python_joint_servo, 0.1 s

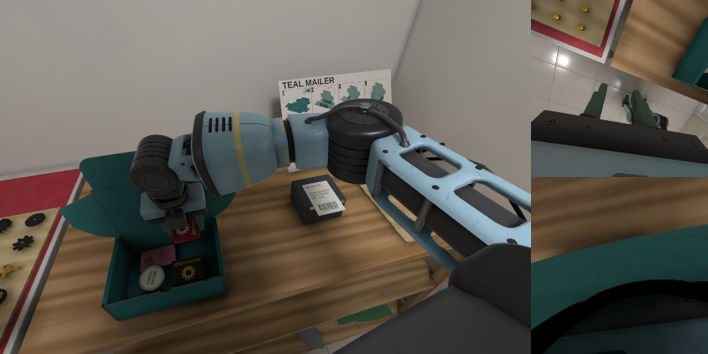R joints 111 10 -98 81 81 -80 81, 544 -8 913, 15 -2 -99, -15 -99 0, 54. L joints 97 70 -80 126 76 -85 56, 419 321 934, 15 0 -99, 0 -100 0, 41. Torso joints 443. Base. Head -24 42. Camera 169 -35 1362, 68 -30 -67, -41 -91 0
right.servo_j([1.933, 0.171, -1.713, 1.406, 1.414, -1.398, 1.413])
right.gripper.move(0.054)
left.servo_j([1.691, 1.230, -1.391, 2.199, 1.328, -1.478, 0.971])
left.gripper.move(0.041)
torso.move(0.443)
base.move(0.000, 0.000, 0.000)
head.move(-0.421, 0.732)

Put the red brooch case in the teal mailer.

right.servo_j([1.916, 0.168, -1.719, 1.387, 1.401, -1.383, 1.401])
right.gripper.move(0.052)
left.servo_j([1.691, 1.229, -1.391, 2.199, 1.328, -1.479, 0.972])
head.move(-0.419, 0.732)
